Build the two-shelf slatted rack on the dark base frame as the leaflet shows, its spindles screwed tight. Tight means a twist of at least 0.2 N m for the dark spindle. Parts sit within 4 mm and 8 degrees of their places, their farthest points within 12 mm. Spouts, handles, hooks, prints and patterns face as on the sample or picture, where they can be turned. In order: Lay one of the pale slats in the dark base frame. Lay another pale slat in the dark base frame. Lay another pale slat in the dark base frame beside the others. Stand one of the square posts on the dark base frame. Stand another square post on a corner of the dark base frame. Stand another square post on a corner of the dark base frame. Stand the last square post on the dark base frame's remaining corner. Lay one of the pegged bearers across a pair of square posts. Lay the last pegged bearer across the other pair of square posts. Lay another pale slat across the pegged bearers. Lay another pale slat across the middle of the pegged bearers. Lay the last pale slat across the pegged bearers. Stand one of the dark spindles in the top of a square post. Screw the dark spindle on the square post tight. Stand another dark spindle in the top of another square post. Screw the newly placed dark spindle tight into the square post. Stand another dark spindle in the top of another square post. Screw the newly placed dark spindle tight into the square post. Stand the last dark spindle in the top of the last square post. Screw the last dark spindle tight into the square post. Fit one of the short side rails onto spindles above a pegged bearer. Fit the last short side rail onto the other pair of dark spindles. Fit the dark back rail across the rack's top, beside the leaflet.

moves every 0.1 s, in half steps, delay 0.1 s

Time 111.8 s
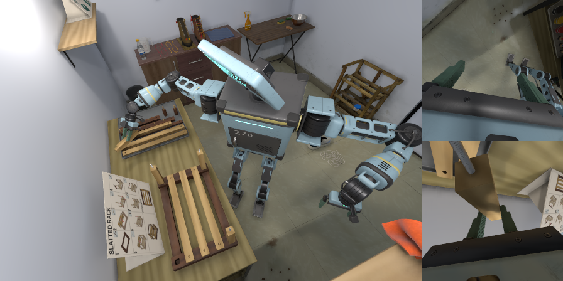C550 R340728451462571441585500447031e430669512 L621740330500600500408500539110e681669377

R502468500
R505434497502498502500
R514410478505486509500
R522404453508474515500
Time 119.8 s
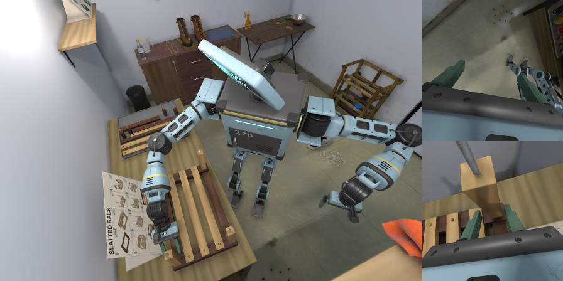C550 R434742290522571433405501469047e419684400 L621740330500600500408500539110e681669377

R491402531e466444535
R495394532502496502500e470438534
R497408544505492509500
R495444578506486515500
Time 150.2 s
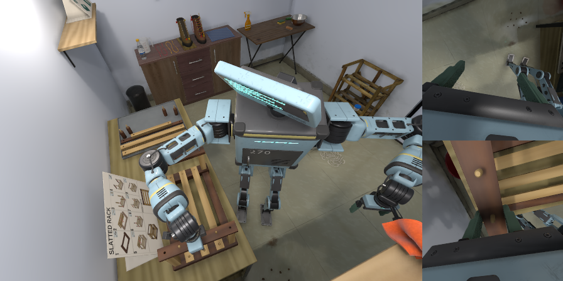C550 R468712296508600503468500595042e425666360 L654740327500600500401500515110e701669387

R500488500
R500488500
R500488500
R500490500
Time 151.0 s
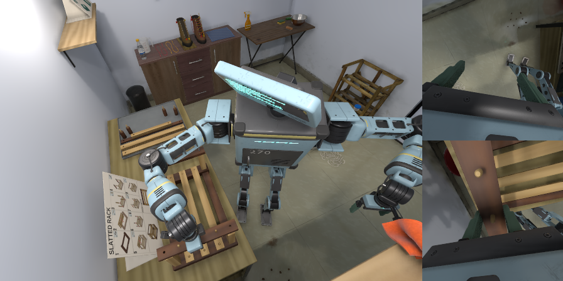C550 R468708296510599503468500595042e425666360 L655740327500600500401500515110e701669387

hold
hold
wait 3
R500504500
R500508502
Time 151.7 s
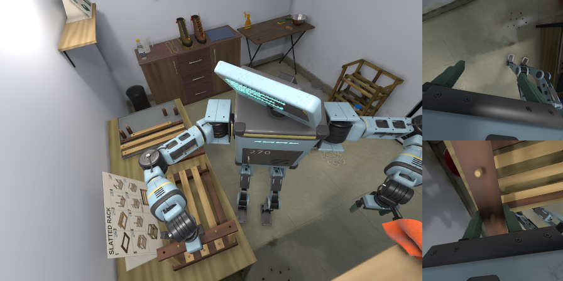C550 R468709295510599503469500595042e425666360 L655740327500600500401500515110e701669387

R500510502
R500512500
R500516500e500498500
R502516500
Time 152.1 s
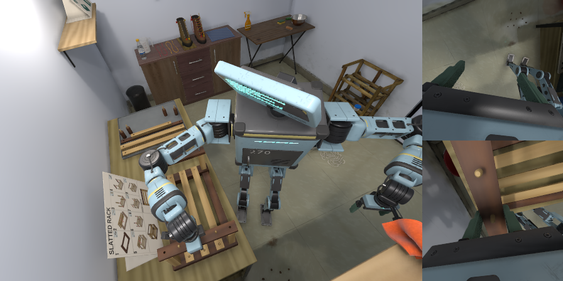C550 R468711296510599503470500595042e424667360 L655740327500600500401500515110e701669387

R500508500
hold
R500500500
hold
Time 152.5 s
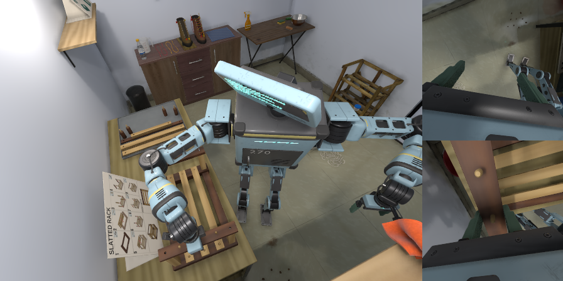C550 R468714296510599503469500595042e424667360 L655740327500600500401500515110e701669387

R500502498
R500508498
R500518498500498500500
R500522498
R502522498
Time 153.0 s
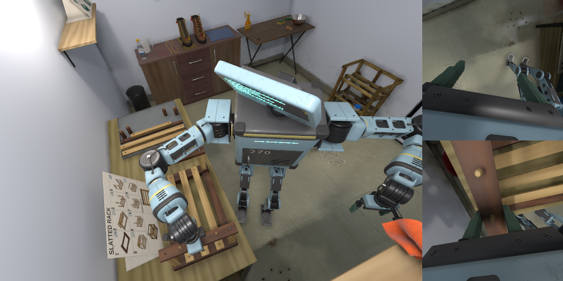C550 R468716296510599503469500595042e424668360 L655740327500600500401500515110e701669387

R502520498
R500520500
R500512500500498500500
R500512500
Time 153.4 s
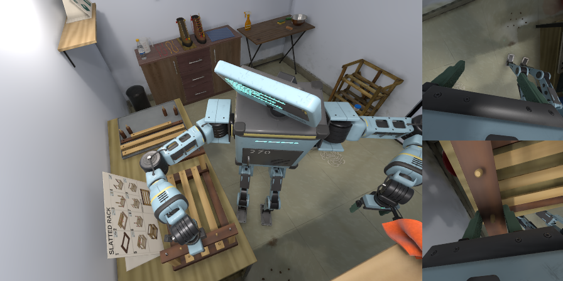C550 R468719295510599503469501595042e424669360 L655739327500600500401500515110e701669387

hold
hold
R500508500500500500510
R500504500500500500513
R500502500
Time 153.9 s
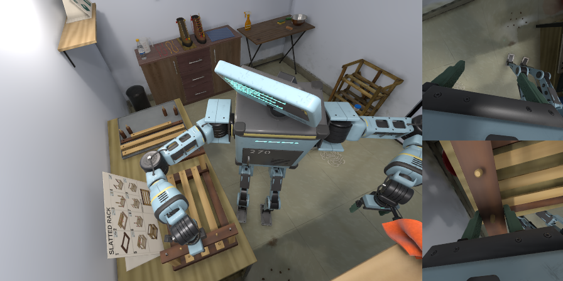C550 R468720295510599503469500595052e424669360 L655740327500600500401500515110e701669387

R500490500
R500466500
R497438504
R481424515
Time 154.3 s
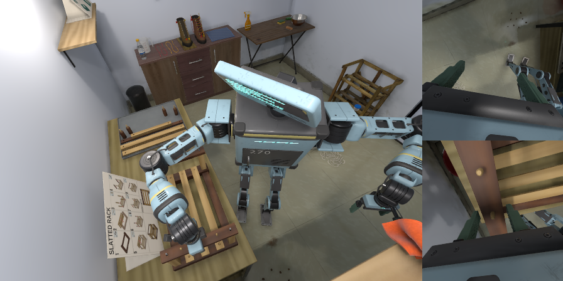C550 R468715295510599503469500595055e424668360 L655740327500600500401500515110e701669387

R461428530500498502500
R433456554500496502500
R409486572500494502500e451490591
R398504581500492500500
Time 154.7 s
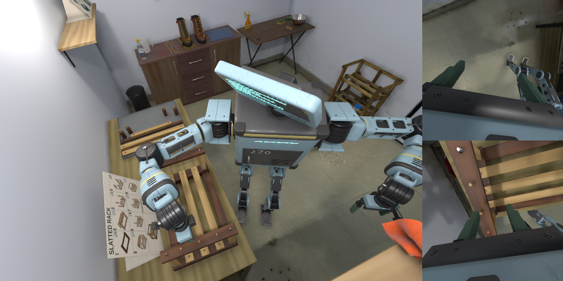C550 R457703304509600502467501594055e420664367 L655740327500600500401500515110e701669387

R398508583500492502500
R399512585500494502500
R401510585500494502500
R405514588500492502500
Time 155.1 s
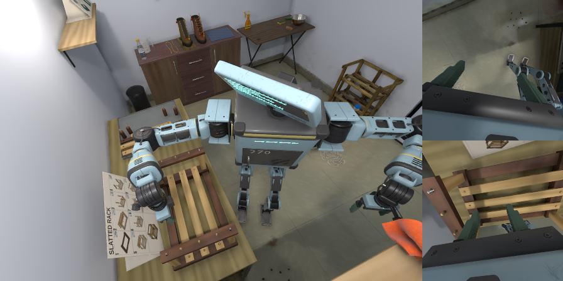C550 R435704322508600501462502592055e411664391 L655740327500600500401500515110e701669387

R406518590500492502500
R408520593500492502500
R410522595500494502500
R416526596500494502500e515496596
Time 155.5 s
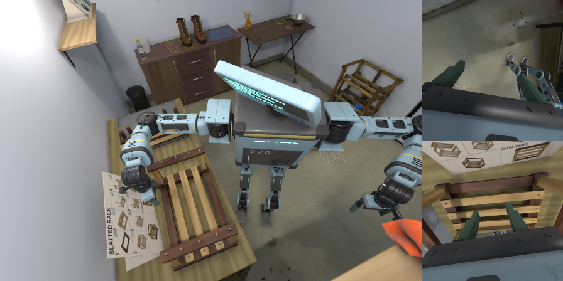C550 R415708342506600501456502590055e409663416 L655740327500600500401500515110e701669387

R417528598500492502500e521502595
R421530601500492502500
R423532603502492502500
R427536604499492504500
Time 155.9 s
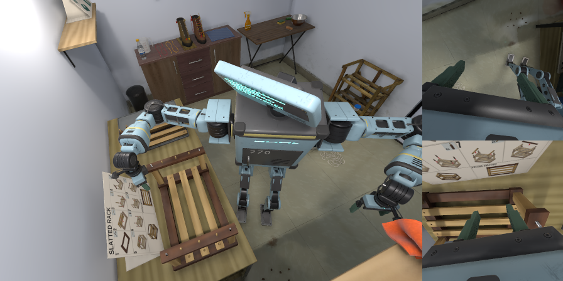C550 R397714364505600501451502587055e414662436 L655740327500600500401500515110e701669387

R431538604499492504500
R434540605500494502500e531500558
R438542606500494502500e530504551
R440544606500492502500e531504548
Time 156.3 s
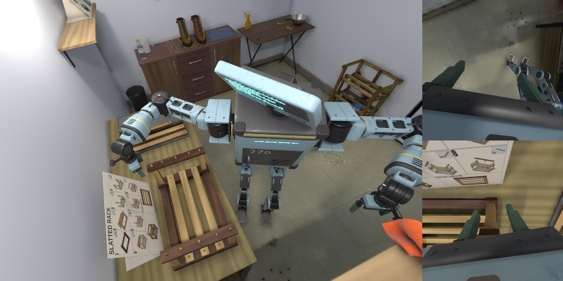C550 R382723388503600500447501585055e421660451 L655740327500600500401500515110e701669387

R444546607499492504500e528506541
R451544602499492504500e523508532
R457540590500494502500e519510523
R467530568500496502500
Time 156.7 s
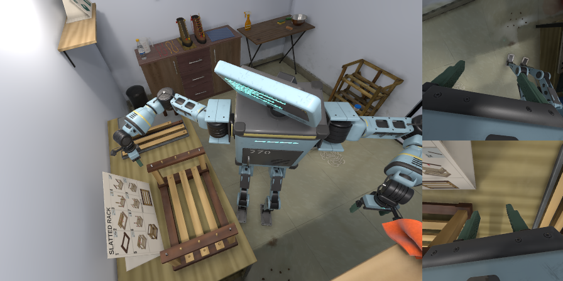C550 R370733413501600500442501581055e428663461 L655740327500600500401500515110e701669387

R476520547
R488510524500498500500
hold
hold
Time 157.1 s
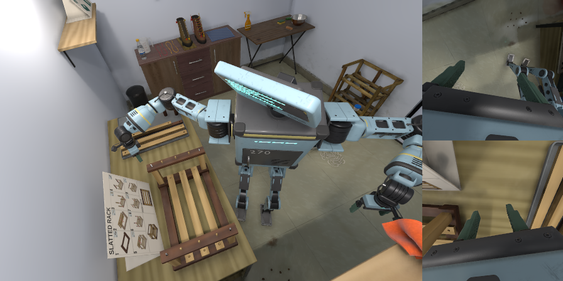C550 R367736420500600500440501580055e429663462 L655740327500600500401500515110e701669387

hold
B499499499
B495496490
B487491473
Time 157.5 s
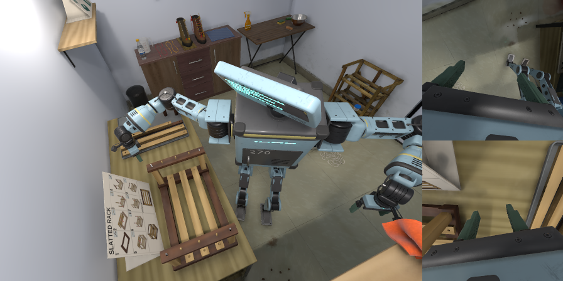C550 R367736420500600500441500581055e429663462 L654740327500600500401500515110e701669387

B478485455
B472481444
B470480441
B473481445
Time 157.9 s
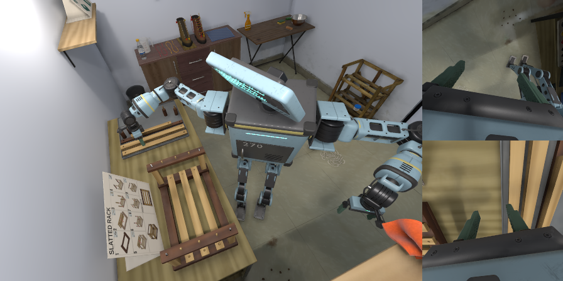C550 R365736464500600500455500589055e434663495 L634739325500600500405500531110e690669377

B479485456
B487491473
hold
hold
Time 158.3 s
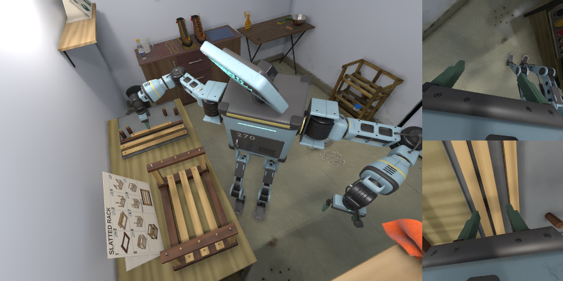C550 R368736488500600499463501593055e438663512 L623739326500600500408500539110e683669372

hold
hold
hold
hold
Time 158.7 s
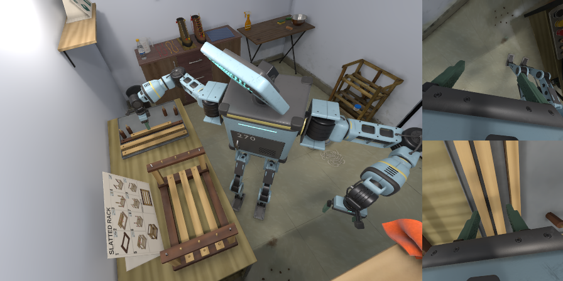C550 R368736486500600500462500593055e438663512 L623740325500600500408500539110e683669372

hold
hold
R498526500
R498554500
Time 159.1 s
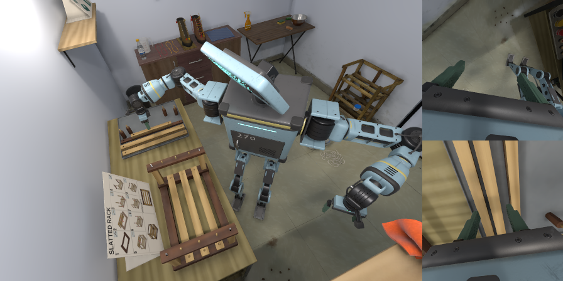C550 R368736486500600500463500593055e438663512 L623740325500600500408500539110e683669372

R496572499502502500500
R496576497
R498562500
R500544500
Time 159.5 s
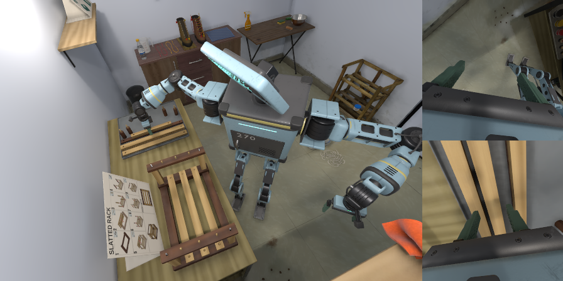C550 R367753486500600501463499593055e434668509 L623740325500600500408500539110e683669372

R502522500e498514498
hold
R500500500
hold
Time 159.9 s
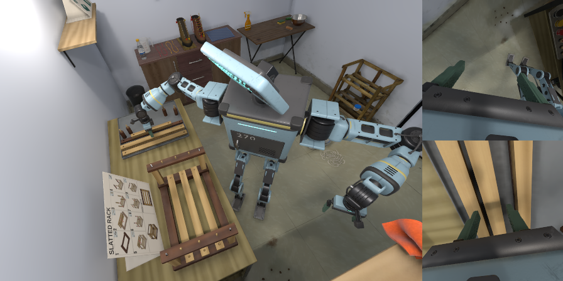C550 R368756486500600501463500593055e434670508 L623740325500600500408500539110e683669372

R500502500500500500497
R500512500
R500524502500500502500
R498532502
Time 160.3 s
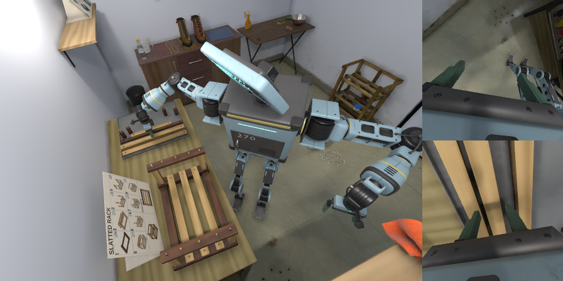C550 R367759487500600501463499593052e434670508 L623740325500600500408500539110e683669372

R500534500500500500493
R500528498
R500518500
R500508500
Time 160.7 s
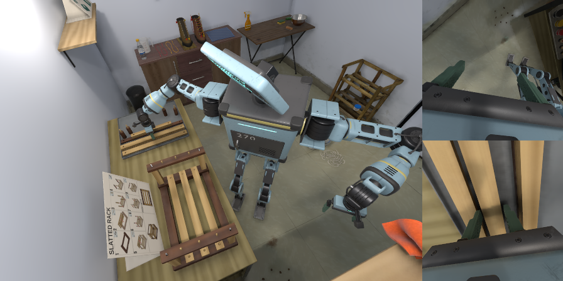C550 R367764487500600501463499593045e432672506 L623740325500600500408500539110e683669372

hold
R500500500
R500500500500500500460
R500500500500500500460
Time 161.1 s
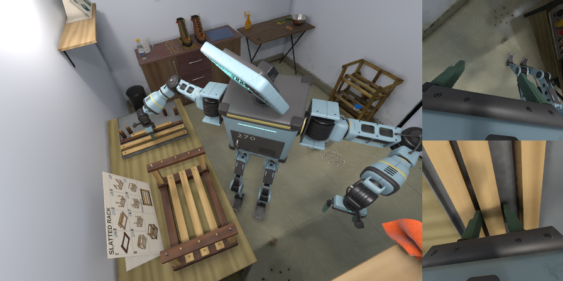C550 R367765487500600501463499593038e432673506 L623740325500600500408500539110e683669372

R500500500500500500462
hold
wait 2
R503470494500498500500
R506440485500496500500
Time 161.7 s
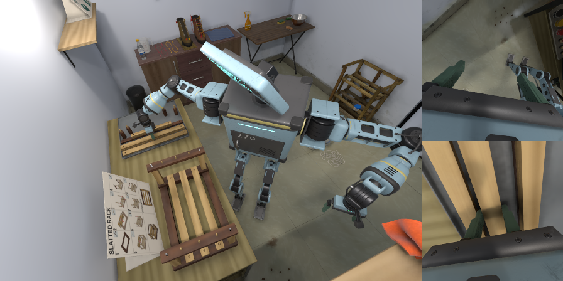C550 R367764487500600501463499593038e432673506 L623740325500600500408500539110e683669372

R521422457500488500500e521472520
R534418428500478500500
R541418411500472500500
R543420408500472500500
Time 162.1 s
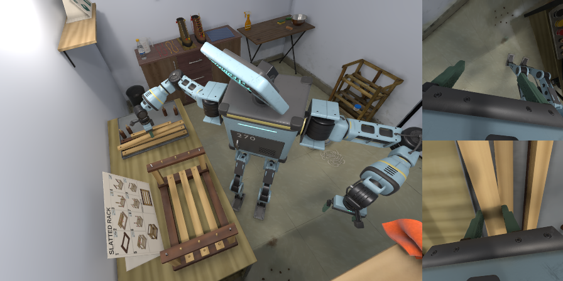C550 R373748475499600501452499588038e436667510 L623740325500600500408500539110e683669372

R544422406500472500500e496484497
R544422404498470500500e489492492
R544426402498470500500e480494485
R545430400500470500500e472494475
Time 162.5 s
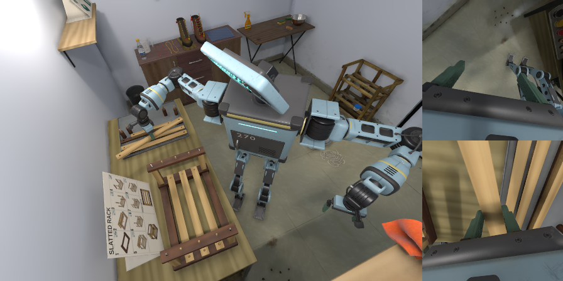C550 R383729451499600500432499573038e434662508 L623739325500600500408500539110e683669372

R546432400500470498500e463498466
R547434398500468498500e456502458
R547434396500468500500e450502447
R547438394500468500500e444502434
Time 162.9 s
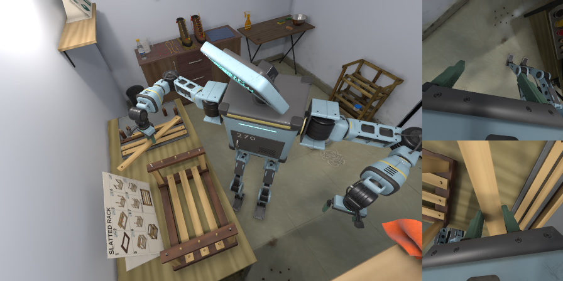C550 R393714429499600501417499555038e424662499 L623740325500600500408500539110e683669372

R548444392500468500500e442504422
R548446390498468500500
R550452391500466500500
R550452391500466500500
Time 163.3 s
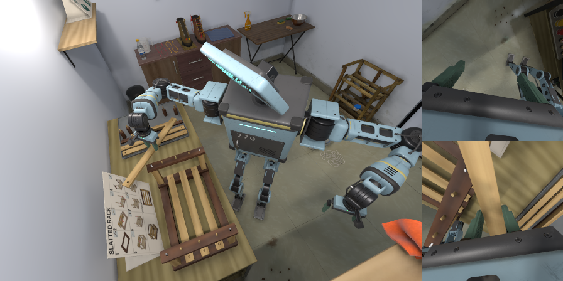C550 R402704408500600501407500536038e415662486 L623740325500600500408500539110e683669372

R551458387500466500500
R551462385498466500500
R551466385498466500500e478492371
R553470385500464500500e490484371
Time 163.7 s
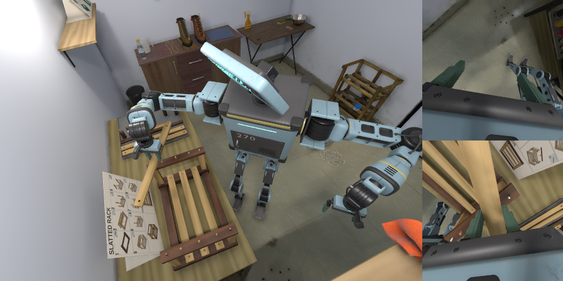C550 R413695383500600500401500511038e405663460 L623740325500600500408500539110e683669372

R553476383500464500500
R553484383498466500500
R553502383500466500500
R550518391498468500500
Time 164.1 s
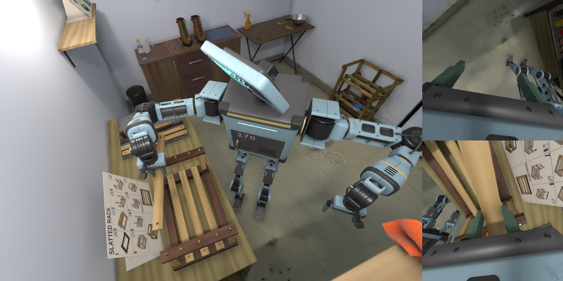C550 R426691354500600501402501481038e406660424 L623740325500600500408500539110e683669371

R538552417498476500500
R523576447498484500500
R510574475e505524485
R503556492500498498500e498516500
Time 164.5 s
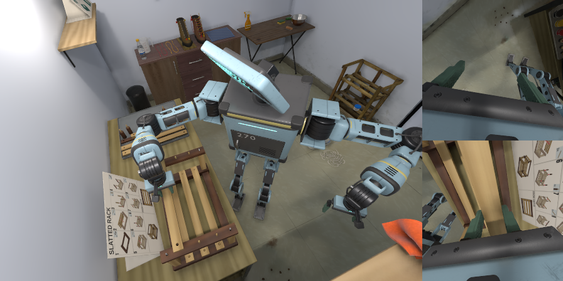C550 R432703342501600500405501468038e409664414 L623740325500600500408500539110e683669371

R500528500
R500508502
hold
hold
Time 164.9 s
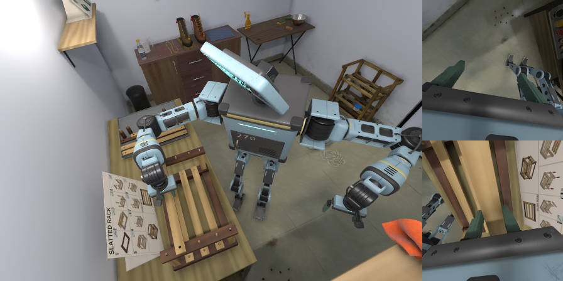C550 R432708341501600501405502468038e409666413 L623739325500600500408500539110e683669372

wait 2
R500504500
R500508500
R500512500
R498514500
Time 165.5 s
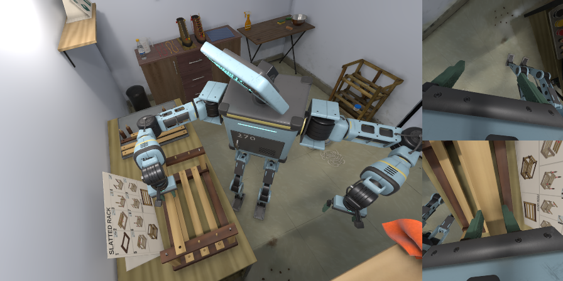C550 R432710341501600501405502468038e409666414 L623740325500600500408500539110e683669372

R500520500
R500526500
R500530500
R500526500
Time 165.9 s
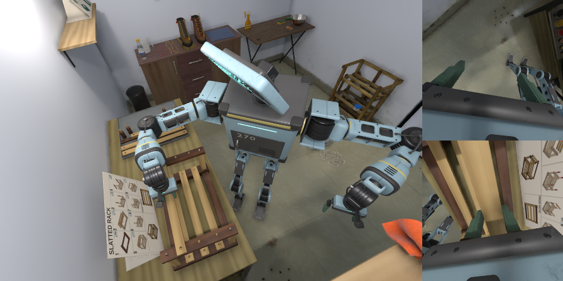C550 R432714341501600500405501468038e409668414 L623740325500600500408500539110e683669372

R500526500
hold
R500518502
R500512502
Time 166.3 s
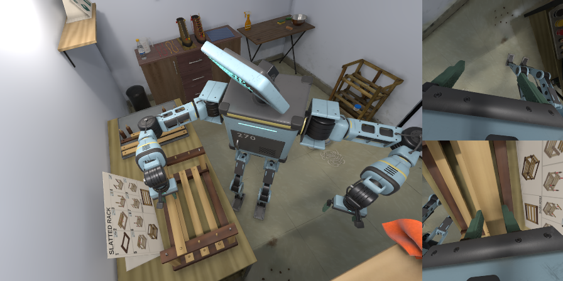C550 R432714341501600500405501468038e409669414 L624740325500600500408500539110e683669372

hold
hold
hold
R500506500500500500510
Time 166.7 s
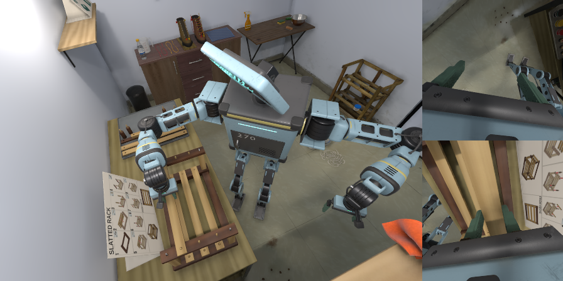C550 R432714341501600500405501468038e409669414 L624740325500600500408500539110e683669372

R500504502500500500512
R500502502
hold
hold
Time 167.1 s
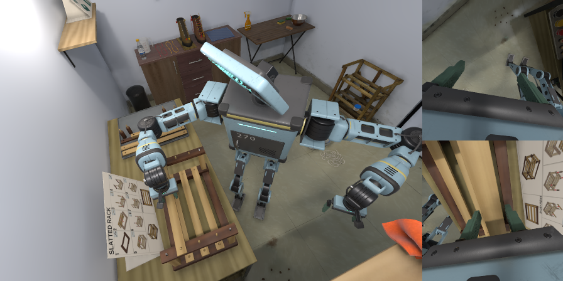C550 R432715341501600501405501468050e409669414 L623740325500600500408500539110e683669372

R500494498
R500468500
R497438504
R490426523500502500500
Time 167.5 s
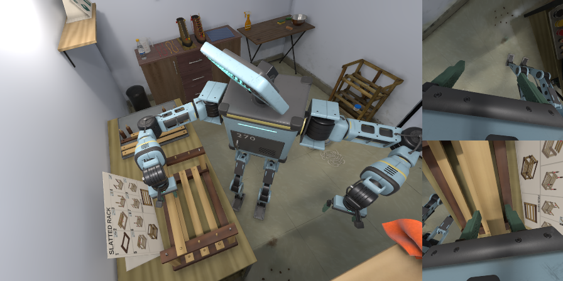C550 R432710341501600500405501468050e409668414 L623739325500600500408500539110e683669372

R480430547500504500500
R465460581500506500500e478480575
R450490607500510500500e474492609
R444510619502512498500e478504626
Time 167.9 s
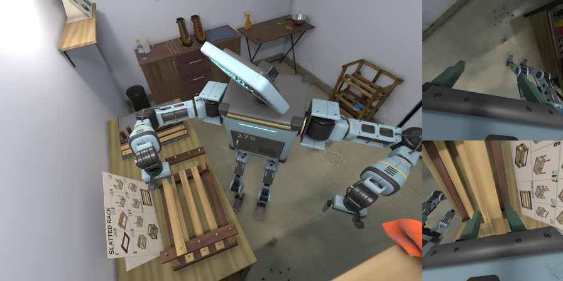C550 R427698354501600500404501471050e406663423 L623740325500600500408500539110e683669372

R444516621502514498496e489504632
R446520621502518500500
R446520619500522500500
R446530619502526498500
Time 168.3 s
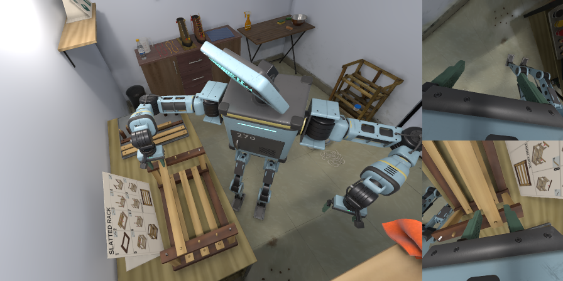C550 R415701381501600500401501484046e404663452 L623739325500600500408500539110e683669372

R446528619500530500500
R446532619500534500500
R449536617502536500500e552494608
R449540615502540500500e557496598
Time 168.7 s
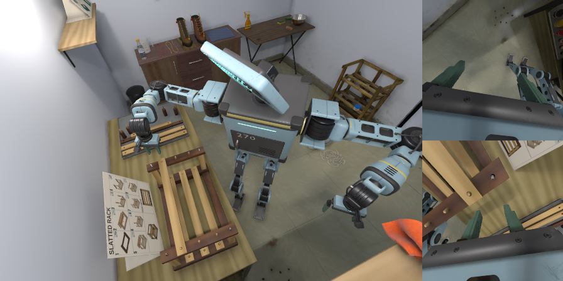C550 R402709410501600500401501511046e415661486 L623740325500600500408500539110e683669372

R447542613500542500497e561494589
R447544613500546500500e559490574
R447550613500550500500e557492564
R450552609500552500500e549494550
